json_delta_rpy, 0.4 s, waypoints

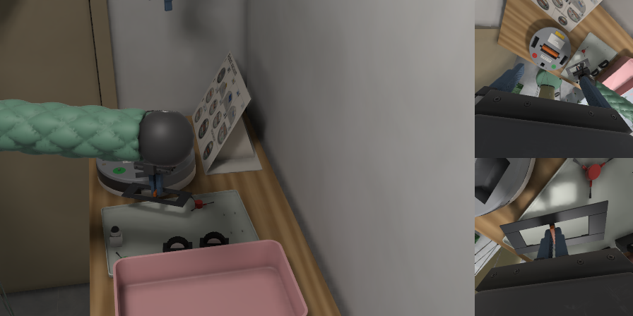R 650 -151 874, 0 0 -100, 67 -74 0, 7. L 797 85 1347, 0 0 -100, 0 -100 0, 110. Camera 51 -1668 1921, 43 75 -50, 87 -50 0

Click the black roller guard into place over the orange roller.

{"right": {"position": {"x": 26.1, "y": 94.8, "z": 20.0}, "rotation": {"roll": 0.2, "pitch": 0.0, "yaw": -24.9}, "grip": 0.00}, "left": {"position": {"x": -0.8, "y": 0.9, "z": 0.1}, "rotation": {"roll": 0.0, "pitch": -0.1, "yaw": 0.0}}}
